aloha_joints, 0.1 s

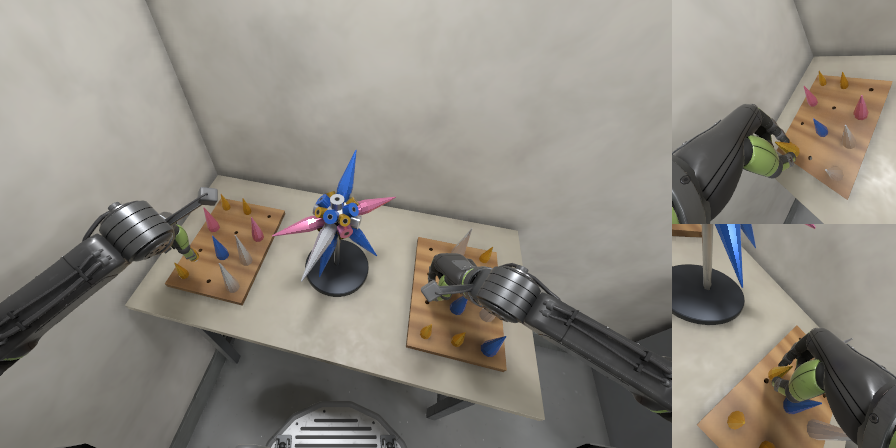R joints 11 54 -42 125 19 -64 56, 388 -211 817, -1 8 -100, 100 6 -1, 5, tips 15 32 124, 16 60 126, 6 44 65, -9 41 57, -21 40 52. L joints 22 53 -34 124 23 -96 84, 434 302 897, 3 -9 -100, -77 -64 3, 4, tips 15 -33 124, 16 -61 125, 7 -44 65, -10 -41 58, -21 -41 53. Torso joints 456. Base. Head 0 52. Camera 97 0 1418, 62 0 -79, 0 -100 0
[0.391, 0.923, -0.585, 2.160, 0.400, -1.669, 1.459, 0.05, 0.015, -0.033, 0.124, 0.016, -0.061, 0.125, 0.007, -0.044, 0.065, -0.010, -0.041, 0.058, -0.021, -0.041, 0.053, 0.189, 0.942, -0.730, 2.174, 0.335, -1.113, 0.979, 0.06, 0.015, 0.032, 0.124, 0.016, 0.060, 0.126, 0.006, 0.044, 0.065, -0.009, 0.041, 0.057, -0.021, 0.040, 0.052, 0.456, 0.000, 0.000, 0.000, 0.000, 0.907]

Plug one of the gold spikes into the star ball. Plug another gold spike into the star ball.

[0.347, 0.926, -0.471, 2.243, 0.622, -1.672, 1.497, 0.00, 0.016, -0.045, 0.121, 0.017, -0.049, 0.122, 0.006, -0.044, 0.064, -0.010, -0.041, 0.057, -0.021, -0.041, 0.051, 0.260, 0.937, -0.698, 2.184, 0.478, -1.166, 0.976, 0.00, 0.016, 0.044, 0.121, 0.017, 0.048, 0.122, 0.006, 0.044, 0.063, -0.010, 0.041, 0.057, -0.021, 0.041, 0.051, 0.455, 0.000, 0.000, 0.000, 0.000, 0.909]
